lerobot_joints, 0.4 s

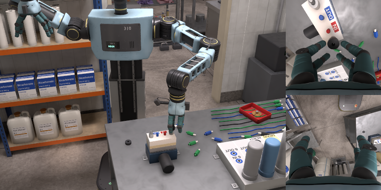R joints 167 58 -130 96 -51 115 123, 363 -330 490, 0 0 -100, 0 100 0, 112, tips 19 -66 131, 19 66 131, -19 66 131, -19 -66 131. L joints 81 44 -84 80 -97 89 -156, 551 255 147, 0 0 -100, -98 19 0, 35, tips 19 25 131, 19 -26 131, -19 -16 129, -19 16 129. Torso joints 771. Base. Camera 1599 171 908, -86 -4 -50, -3 100 -2
{"right_j1.pos": 167.2, "right_j2.pos": 58.0, "right_j3.pos": -130.2, "right_j4.pos": 96.2, "right_j5.pos": -51.2, "right_j6.pos": 115.5, "right_j7.pos": 123.1, "right_grip.pos": 100, "right_thumb_x.pos": 18.6, "right_thumb_y.pos": -65.9, "right_thumb_z.pos": 131.1, "right_index_x.pos": 18.6, "right_index_y.pos": 65.7, "right_index_z.pos": 131.2, "right_middle_x.pos": -18.6, "right_middle_y.pos": 65.7, "right_middle_z.pos": 131.2, "right_ring_x.pos": -18.6, "right_ring_y.pos": -65.7, "right_ring_z.pos": 131.2, "left_j1.pos": 81.0, "left_j2.pos": 44.2, "left_j3.pos": -83.8, "left_j4.pos": 79.7, "left_j5.pos": -96.5, "left_j6.pos": 88.7, "left_j7.pos": -156.0, "left_grip.pos": 31, "left_thumb_x.pos": 18.5, "left_thumb_y.pos": 25.4, "left_thumb_z.pos": 130.6, "left_index_x.pos": 18.6, "left_index_y.pos": -25.6, "left_index_z.pos": 130.9, "left_middle_x.pos": -18.6, "left_middle_y.pos": -16.5, "left_middle_z.pos": 128.7, "left_ring_x.pos": -18.6, "left_ring_y.pos": 15.9, "left_ring_z.pos": 128.8, "t1.pos": 770.6, "forward.pos": 0.0, "left.pos": 0.0, "turn_left.pos": 0.0}

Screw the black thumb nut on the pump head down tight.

{"right_j1.pos": 167.3, "right_j2.pos": 58.0, "right_j3.pos": -130.2, "right_j4.pos": 96.2, "right_j5.pos": -51.2, "right_j6.pos": 115.5, "right_j7.pos": 123.1, "right_grip.pos": 100, "right_thumb_x.pos": 18.6, "right_thumb_y.pos": -65.8, "right_thumb_z.pos": 131.2, "right_index_x.pos": 18.6, "right_index_y.pos": 65.7, "right_index_z.pos": 131.2, "right_middle_x.pos": -18.6, "right_middle_y.pos": 65.7, "right_middle_z.pos": 131.2, "right_ring_x.pos": -18.6, "right_ring_y.pos": -65.7, "right_ring_z.pos": 131.2, "left_j1.pos": 80.4, "left_j2.pos": 45.3, "left_j3.pos": -83.2, "left_j4.pos": 81.7, "left_j5.pos": -96.8, "left_j6.pos": 89.0, "left_j7.pos": -137.1, "left_grip.pos": 30, "left_thumb_x.pos": 18.5, "left_thumb_y.pos": 25.4, "left_thumb_z.pos": 130.6, "left_index_x.pos": 18.6, "left_index_y.pos": -24.7, "left_index_z.pos": 130.8, "left_middle_x.pos": -18.6, "left_middle_y.pos": -23.8, "left_middle_z.pos": 130.5, "left_ring_x.pos": -18.6, "left_ring_y.pos": 23.8, "left_ring_z.pos": 130.6, "t1.pos": 770.6, "forward.pos": 0.0, "left.pos": 0.0, "turn_left.pos": 0.0}
